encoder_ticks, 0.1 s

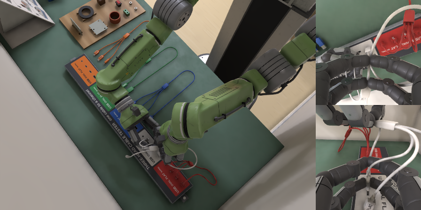R joints 7 14 36 24 106 -95 11, 612 -24 77, 24 94 -26, 97 -23 6, 0, tips 18 -5 143, 18 4 144, -18 7 145, -18 -9 145. L joints -18 21 43 47 135 131 22, 606 13 136, 9 -8 -99, 63 78 0, 0, tips 18 8 131, 18 -5 132, -18 -7 132, -18 6 132. Torso joints 724. Base. Camera 802 66 980, -32 -17 -93, -61 79 6
2133,2204,2453,2322,3257,967,2169,0,18,-5,143,18,4,144,-18,7,145,-18,-9,145,1841,2290,2537,2578,3581,3543,2302,0,18,8,131,18,-5,132,-18,-7,132,-18,6,132,724,0,0,2048

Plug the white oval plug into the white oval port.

2132,2204,2454,2322,3257,967,2169,0,18,32,113,18,-45,92,-18,-44,92,-18,42,94,1841,2290,2537,2579,3581,3543,2303,0,18,1,126,18,6,124,-18,5,125,-18,-5,124,724,0,0,2048
